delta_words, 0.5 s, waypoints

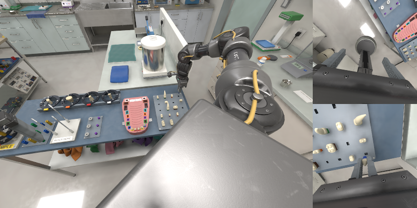R 170 624 629, 0 100 1, -15 -1 99, 15. L -310 254 63, 0 100 0, 69 0 73, 110. Base. Head -47 52. Camera 716, 0 78 62, 100 0 0

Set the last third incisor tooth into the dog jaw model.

R left 86 up 33 near 70 tipaway 0 close 15 L right 0 tipaway 0 B500500500
